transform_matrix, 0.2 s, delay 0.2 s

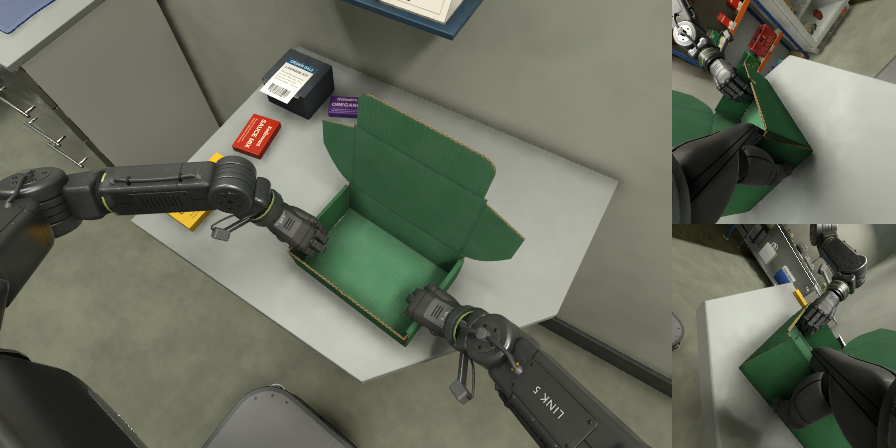R 474 -118 23, 21 8 -97, -2 100 8, 4, tips 12 32 102, 18 49 104, 3 49 103, -10 49 102, -23 49 92. L 458 142 24, 22 12 -97, -8 99 11, 6, tips 12 -45 102, 17 -62 105, 4 -65 105, -11 -64 102, -22 -73 92. Base. Camera 267 -164 751, 32 34 -89, 61 -79 -8
right matrix: -0.977 -0.022 0.212 0.474 -0.005 0.997 0.079 -0.118 -0.213 0.076 -0.974 0.023; gripper: 0.004; thumb: 0.012 0.032 0.102; index: 0.018 0.049 0.104; middle: 0.003 0.049 0.103; ring: -0.010 0.049 0.102; little: -0.023 0.049 0.092
left matrix: -0.972 -0.075 0.224 0.458 -0.048 0.991 0.123 0.142 -0.231 0.108 -0.967 0.024; gripper: 0.006; thumb: 0.012 -0.045 0.102; index: 0.017 -0.062 0.105; middle: 0.004 -0.065 0.105; ring: -0.011 -0.064 0.102; little: -0.022 -0.073 0.092
base: 0.000 0.000 0.000

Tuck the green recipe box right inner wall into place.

right matrix: -0.977 -0.027 0.210 0.473 -0.009 0.996 0.090 -0.120 -0.212 0.086 -0.973 0.006; gripper: 0.000; thumb: 0.014 0.038 0.100; index: 0.018 0.044 0.102; middle: 0.004 0.049 0.104; ring: -0.010 0.048 0.101
left matrix: -0.972 -0.072 0.223 0.459 -0.046 0.992 0.118 0.142 -0.230 0.104 -0.968 0.017; gripper: 0.000; thumb: 0.013 -0.055 0.097; index: 0.017 -0.057 0.104; middle: 0.004 -0.066 0.105; ring: -0.011 -0.063 0.102; little: -0.022 -0.074 0.092
